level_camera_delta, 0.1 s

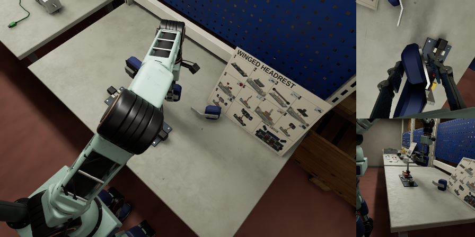R -23 753 490, -3 100 -4, -12 -4 -99, 56. Base. Camera 1830, 0 90 44, 100 0 0

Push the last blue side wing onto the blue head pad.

R500496500500500500500 B500500500
